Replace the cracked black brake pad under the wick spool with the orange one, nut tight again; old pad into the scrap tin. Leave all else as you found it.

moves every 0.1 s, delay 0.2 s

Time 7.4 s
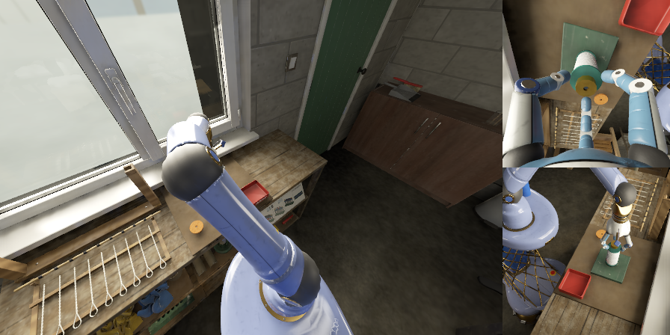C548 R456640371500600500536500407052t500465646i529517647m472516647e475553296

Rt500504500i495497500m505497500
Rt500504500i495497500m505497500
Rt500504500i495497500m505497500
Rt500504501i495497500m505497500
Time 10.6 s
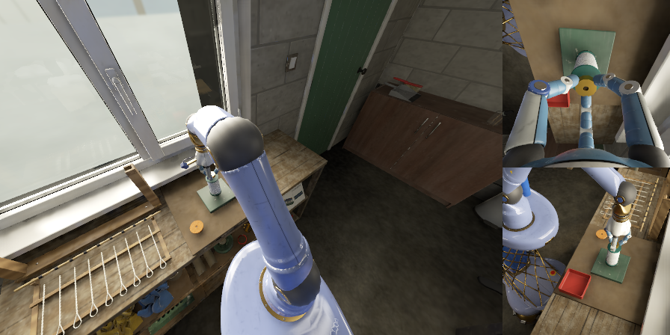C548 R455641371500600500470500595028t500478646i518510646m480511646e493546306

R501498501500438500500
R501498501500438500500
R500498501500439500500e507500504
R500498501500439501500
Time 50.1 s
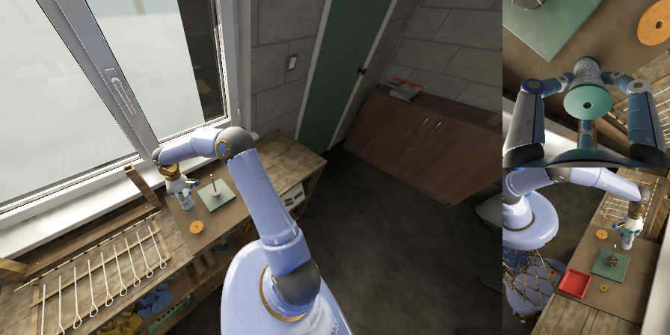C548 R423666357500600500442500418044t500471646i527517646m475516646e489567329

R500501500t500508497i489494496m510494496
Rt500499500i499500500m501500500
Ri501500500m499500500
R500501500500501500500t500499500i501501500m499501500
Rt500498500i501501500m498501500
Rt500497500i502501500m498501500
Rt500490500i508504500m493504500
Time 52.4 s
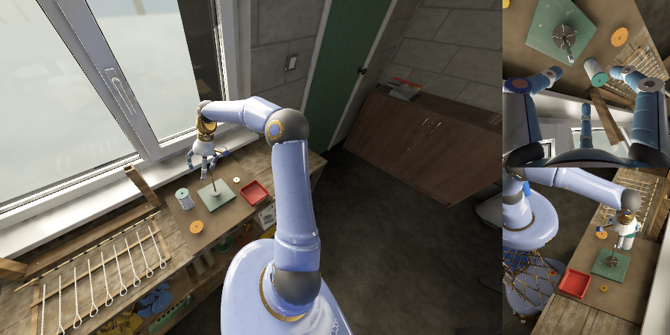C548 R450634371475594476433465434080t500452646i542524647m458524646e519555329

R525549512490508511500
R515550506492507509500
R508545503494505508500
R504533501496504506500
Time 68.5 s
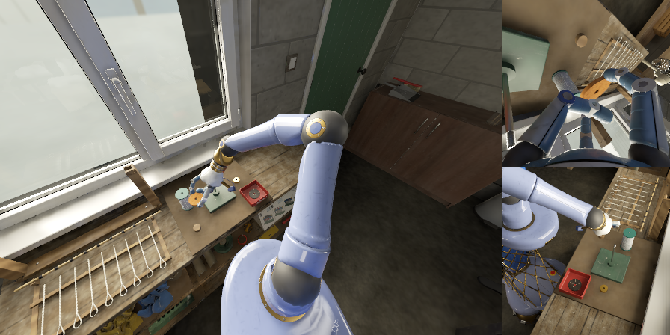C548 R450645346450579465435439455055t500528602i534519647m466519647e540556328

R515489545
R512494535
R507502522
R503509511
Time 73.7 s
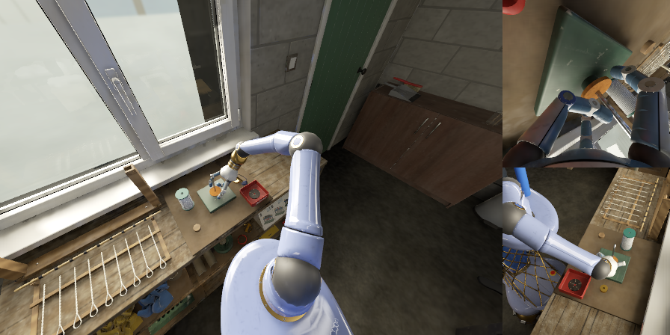C548 R459676373450579465435438455068t500528602i542524647m458525647e540583347

R513472509
R514464509501499499500
R508456505504496495500
R498453500506494491500
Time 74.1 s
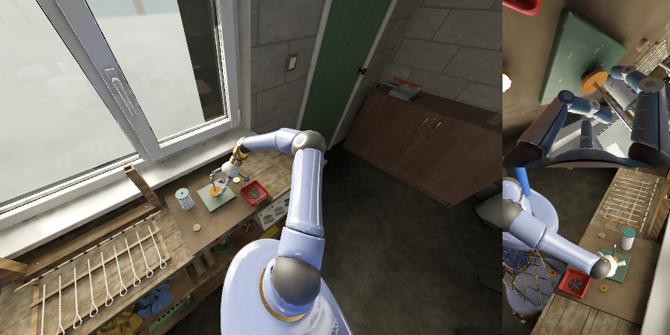C548 R463667376450579465435439455069t500528602i542524646m458525647e542578344

R487456495508492488500
R480462491509492488500
R473474486510492489500
R467485483509492490500
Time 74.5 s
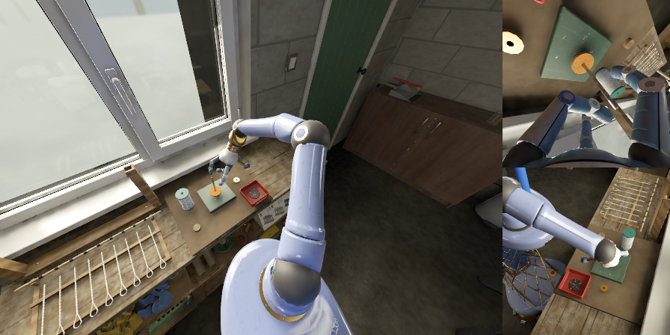C548 R463651376461587469433450445068t500528602i542524646m458525647e536567338

R459493480509492489500
R454497478511492489500
R451498476512492490500
R452498475512492490500
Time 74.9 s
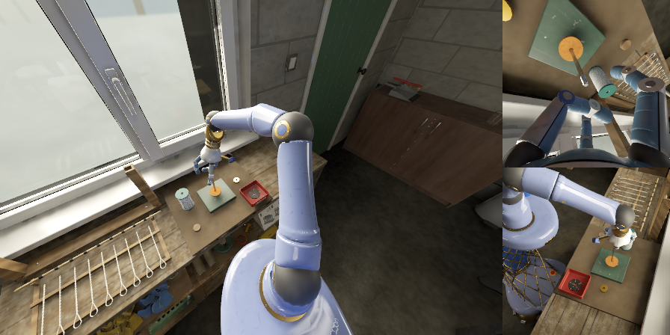C548 R447643369481596479434472431068t500528602i542524646m458525647e516558331

R456498478511493491500
R463498481510494493500
R474499486507496495500
R483499491505497497500
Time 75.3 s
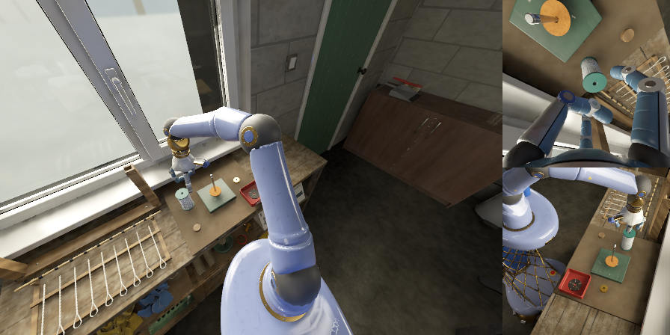C548 R431643361495600492439491421068t500528602i542524646m458525647e502558328

R492500496
hold
hold
R501507500t500489517i485491500m515491500
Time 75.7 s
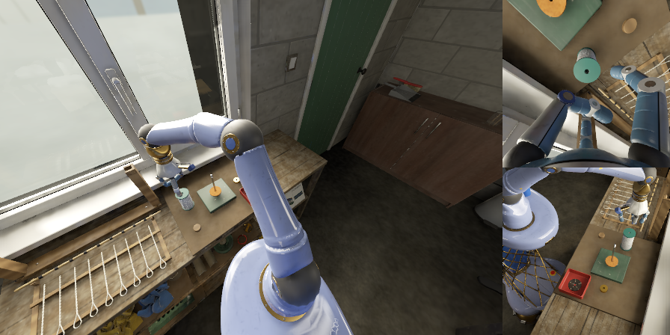C548 R422642357500600500443500418068t500528602i542524646m458525647e494559325

R500515500t500456540i489494500m511494500
R500517501t500436541i496498500m504498500
R500514500500501500500t500442527i508505500m492504500
R501508500t500459509i511506500m489506500
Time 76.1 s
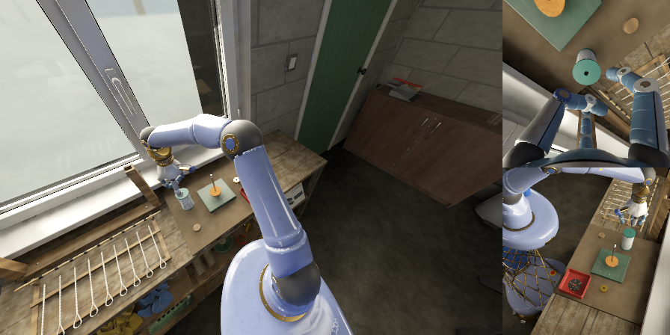C548 R423646357500600500442500418048t500517619i534519647m466520647e494560325

Rt500479502
R500500500500499500500t500489501
R500500500t500495500
hold
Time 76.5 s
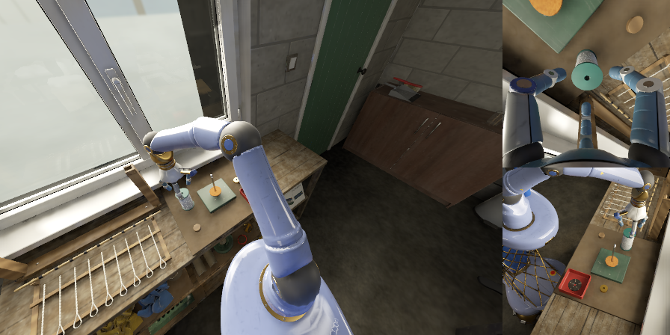C548 R423649357500600500442500419078t500455647i542524647m458524647e493561326

hold
hold
R500508500t500505500i496498500m504498500
R499519499
R499529499t500505500i496498500m504498500
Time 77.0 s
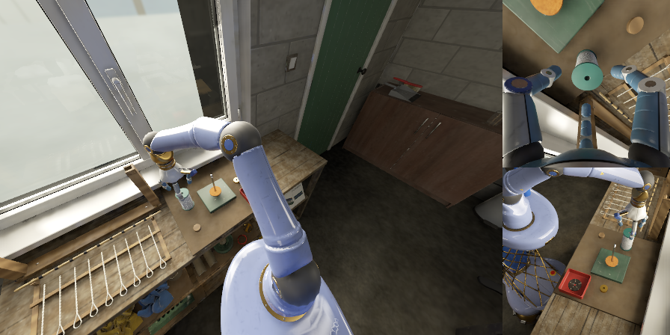C548 R423650357500600500443500418084t500450647i543525647m457525647e493561326

R500534500t500505500i496498500m504497500
R500529500t500505500i496498500m504497500
R500519500t500505500i496497500m504497500
R500509499t500506500i496497500m505498500
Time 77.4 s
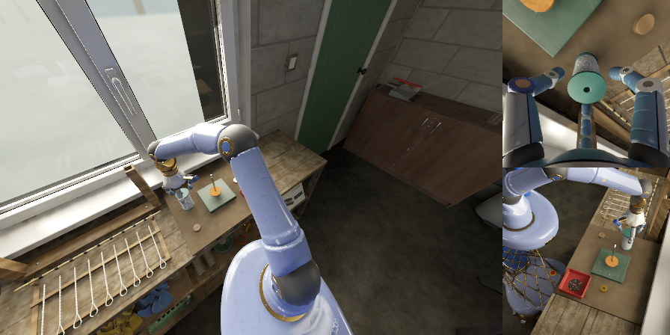C548 R422660357501600499443500418074t500456647i539523647m461523647e491565329

Rt500506500i496497500m505498500
R500500500t500506500i495498500m505498500
Rt500506500i495498500m505497500
Rt500506500i495498500m505497500
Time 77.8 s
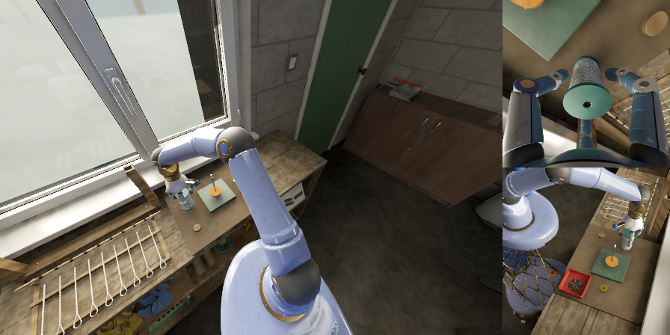C548 R422666357500600500443500418062t500463647i535520647m466520647e490567330

Rt500506500i495497500m505497500
Rt500506500i495497500m505497500
Rt500501500i500499500m505497500
Rt500502499i498499499m502499499
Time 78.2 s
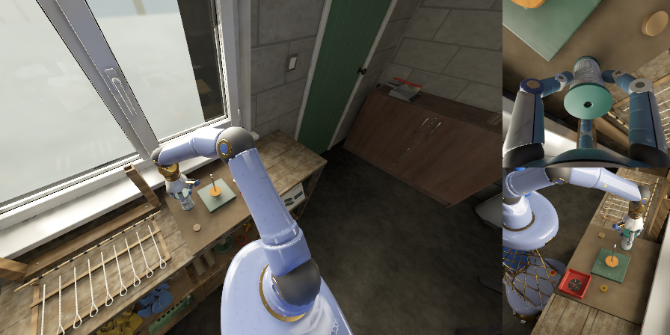C548 R422666357500600500443500418050t500469647i530518647m471517647e490567330

Rt500508497i490494497m509495497
Rt500515494i482489493m516490493
Rt500519492i477487490m521487490
Rt500518493
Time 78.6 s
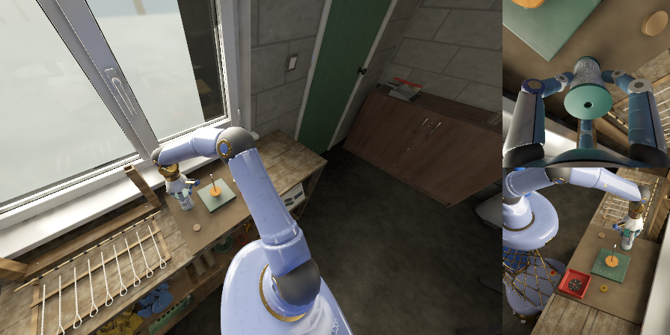C548 R422666357500600500443500418047t500471647i529517647m473516647e490567330

hold
Ri479487491
hold
R500498500
R500490500
R501480500
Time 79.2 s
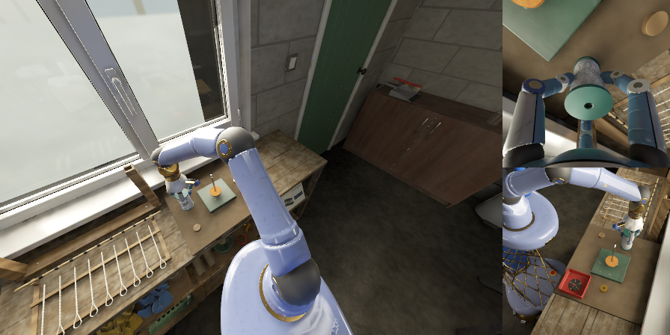C548 R422666357500600500443500418044t500472646i528516646m474515646e490567330

R502466500500499500500
R502454501500498500500
R504448502500497500500
R507448503500496500500
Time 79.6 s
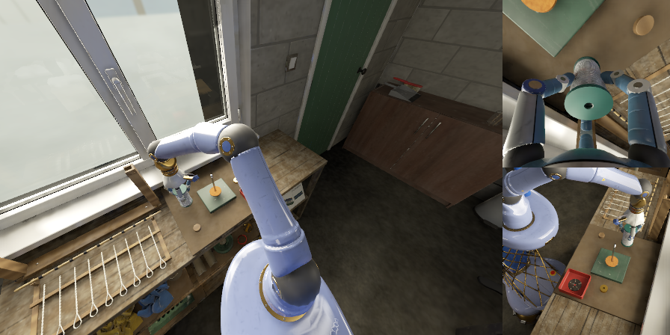C548 R423655357500600500443500418044t500472646i528516646m474515646e492564328

R516451507500495500500
R525455511500495500500
R536463516500495500500
R543471518500495500500e530486496
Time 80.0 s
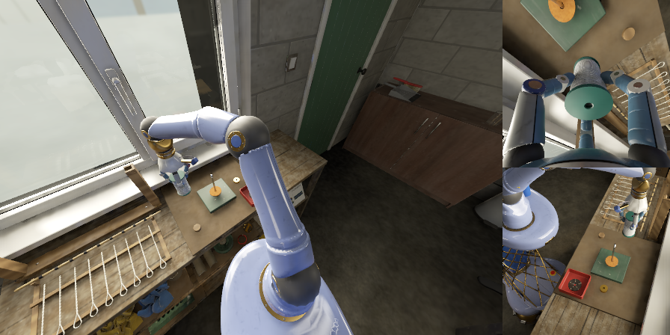C548 R427634359500600500448500414044t500472646i528516646m474515646e497556323

R546477520499495499500
R544481520499496499500
R536486516500497500500
R528493512500497499500
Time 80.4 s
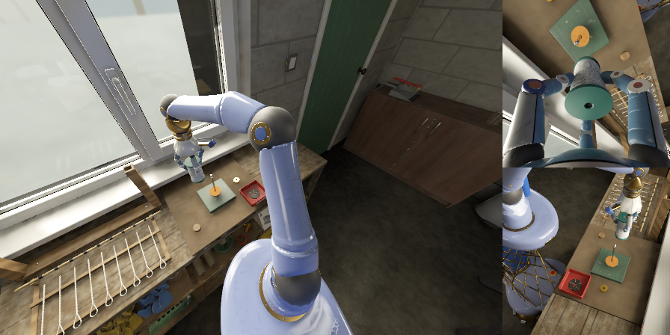C548 R445622367500600500455500411044t500472646i528516646m474515646e510550320

R517501507
R508508504
hold
R501502500
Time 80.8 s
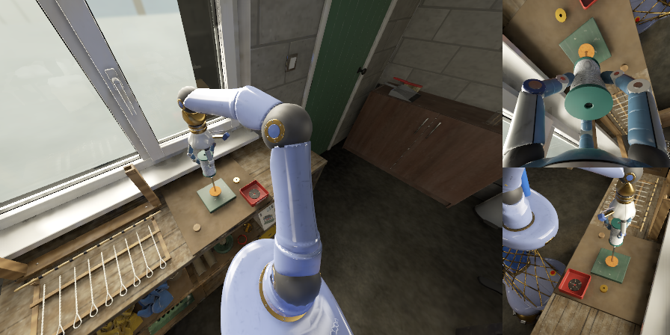C548 R455621371500600500458500409044t500472646i528516646m474515646e516547319

R500500500
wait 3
R500500500
R499502500
R499503500
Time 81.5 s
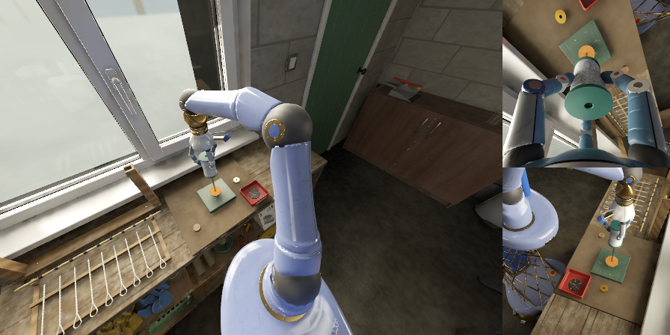C548 R455622371500600500458500409044t500472646i528516646m474515646e517548319

R500503500
R501504499
R501504500
R500504500
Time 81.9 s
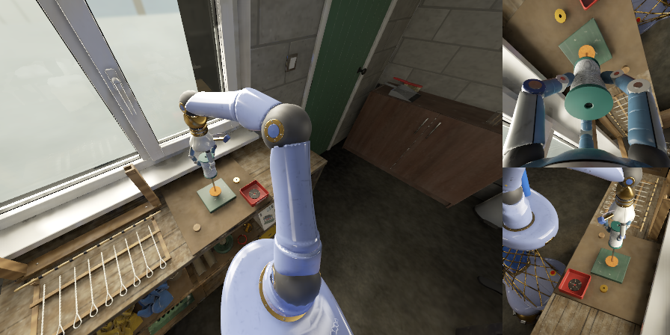C548 R455623371500600500458500409044t500472646i528516646m474515646e516548320

R500504500
R500504500
R500503500
hold
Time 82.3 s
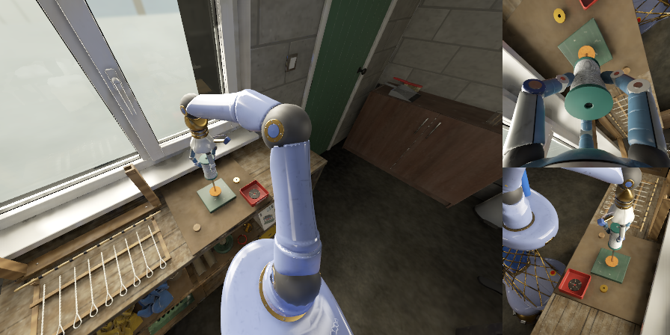C548 R455626371500600500458500409044t500472646i528516646m474515646e516548320

hold
hold
R500507500
R500516500
R500524500
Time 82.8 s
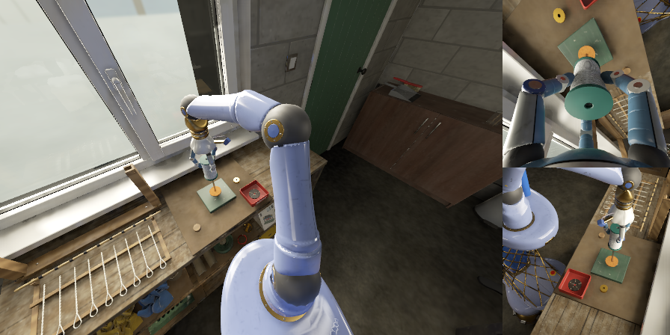C548 R455626371500600500458500409044t500472646i528516646m474515646e516548320

R500529500
R500532500
R500533500
R500532500
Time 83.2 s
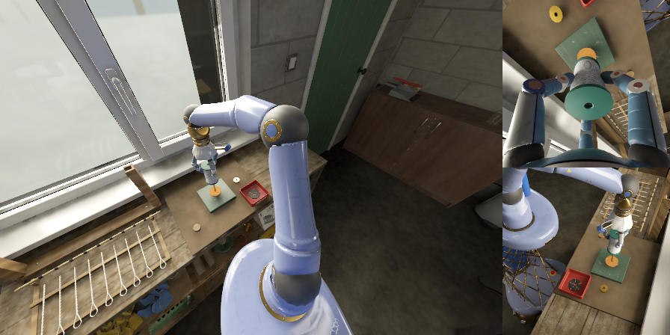C548 R455636371501600500458500409044t500472646i528516646m474515646e516550323

R500530500
R501524500
R500517499
R500511499
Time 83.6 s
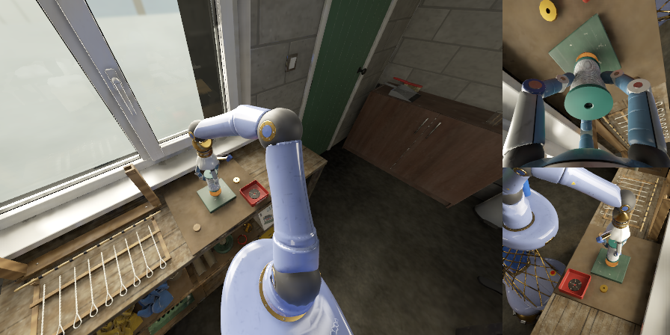C548 R455650371501600499458500409044t500472646i528516646m474515646e514554327

R500507500
R500503500
hold
hold
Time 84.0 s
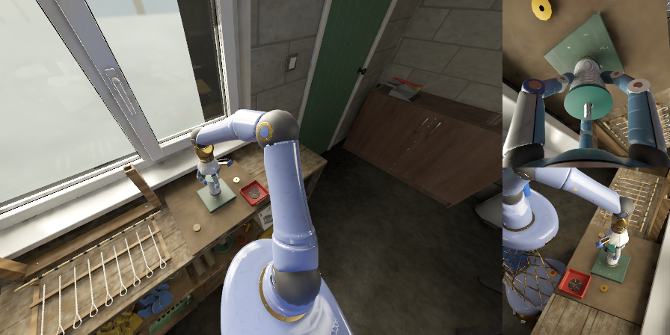C548 R455655371501600500458500409044t500472646i528516646m475515646e514556329

R500501500t500512496i483490494m515490494
Rt500504499i494497499m505497499
R500501500500499501500t500499500i501500500m499500500
Rt500499500i501501500m499501500
Rt500499500i502501500m499501500
Rt500498500i502501500m498501500
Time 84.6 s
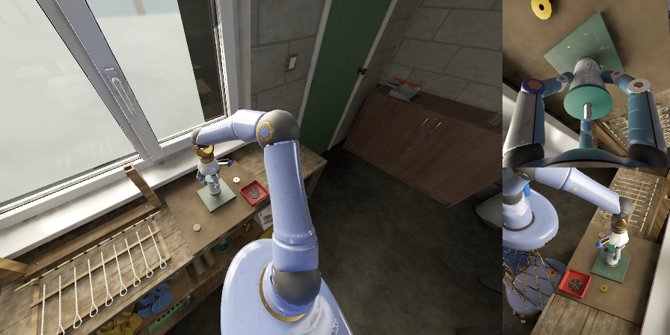C548 R455655371500600500458500409047t500470647i529517647m473516647e514556329

R500500500500499500500t500493500i505503500m495503500
R500498500t500486500i509505500m490505500
R500490500500501500500t500487500i509505500m490505500
R501481500i505503500
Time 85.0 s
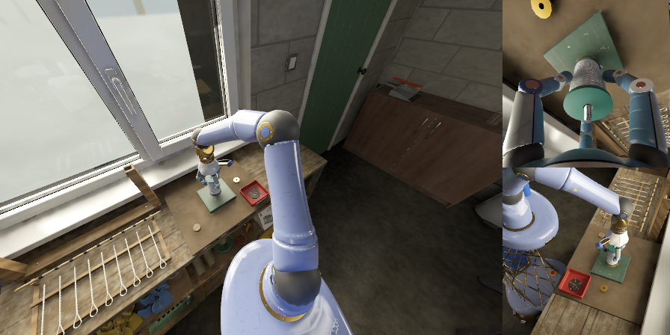C548 R455656371500600500459500409055t500466647i532519647m470518647e514556329

R501467500t500497500
R500458500
R500459500
R503468502
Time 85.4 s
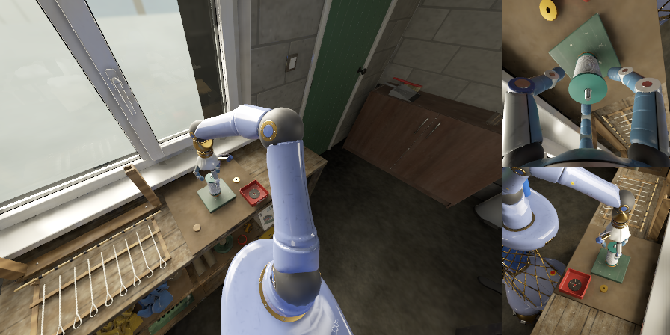C548 R455645371499600500458500409073t500455647i539522647m462522647e515553326

R510483508500497499500
R517496515500495499500
R526508523500492500500
R533515529500489500500
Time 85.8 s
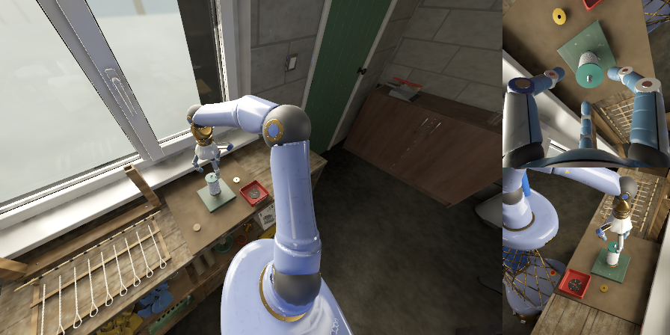C548 R458634374500600500461500408073t500455647i539522647m461522647e517550322

R536522531500487500500
R534527530500487500500e520518520
R529536525501487500500
R522542519501487500500
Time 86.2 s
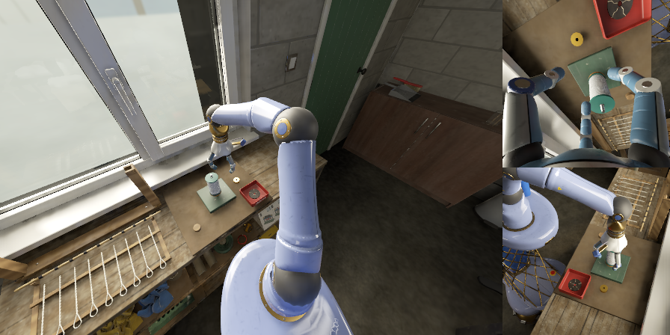C548 R471642385500600500476500403073t500455647i539522647m461522647e523554327

R513543511501488500500
R507540505501490500500
R503529502501493500500
R501518501500496500500
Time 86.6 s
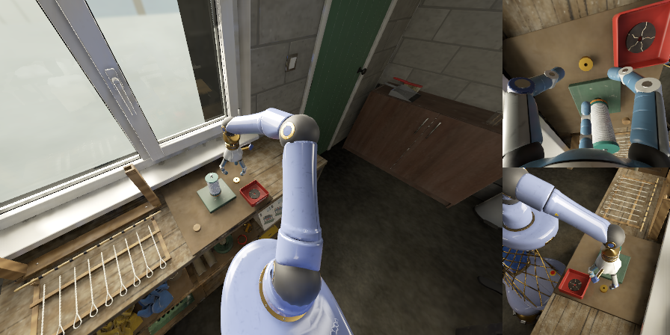C548 R480659392500600499494499400073t500455647i539523647m461522647e529563336

R500509500500498500500
hold
hold
hold
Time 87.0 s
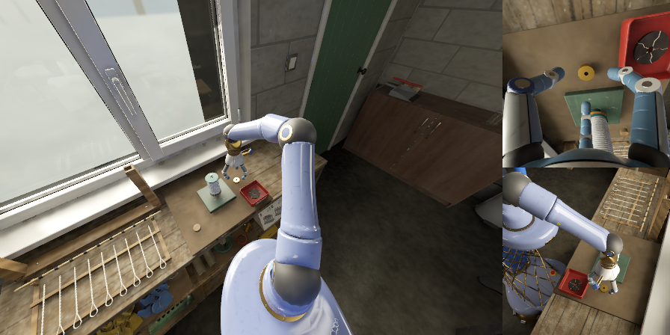C548 R480666393500600499500499400073t500455647i539523647m461522647e529567339

R500507500t500505500i496497500m504498500
R500515500
R499523500t500505500i496497500m504498500
R499525500t500505500i495497500m504498500
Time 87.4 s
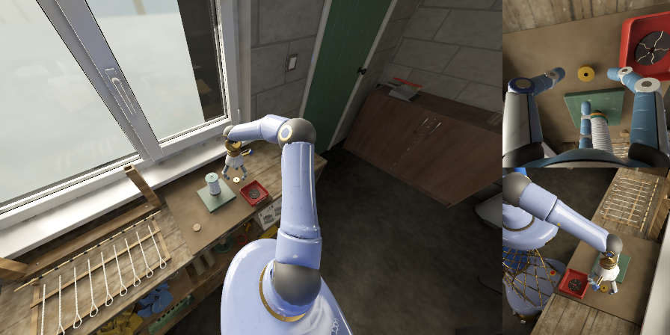C548 R480668393500600500500500400070t500457647i537522647m463521647e529567339

R500522500t500505500i495498500m504498500
R501515500t500506500i495497500m504497500
R500507500t500506500i495497500m504497500
Rt500506500i495497500m505497500
